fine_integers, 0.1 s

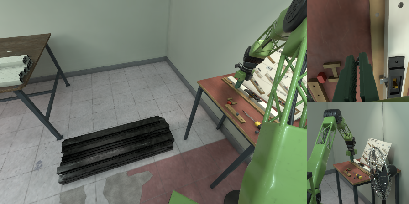R 936 50 903, -1 0 -100, 79 -61 -1, 8. Camera 13 231 1519, 63 31 -71, 44 -90 0
93584,5022,90336,-28147,-13806,82,788

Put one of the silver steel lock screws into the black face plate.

95341,-74,90849,-28831,-12450,-6,32
